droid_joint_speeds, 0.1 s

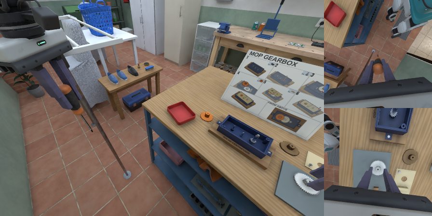R joints 85 103 -95 115 -93 81 -32, 294 -501 914, 0 0 -100, 71 -70 0, 41. L joints 122 56 -97 105 -67 103 131, 409 270 1138, 0 0 -100, -98 18 0, 29. Torso joints 396. Camera 152 3 1369, 71 2 -70, 3 -100 0

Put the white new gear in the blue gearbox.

[-0.10, -0.06, -0.12, -0.03, -0.08, -0.21, 0.04, 0.68, 0.00, 0.00, 0.00, 0.00, 0.00, 0.00, 0.00, 1.00, 0.000]
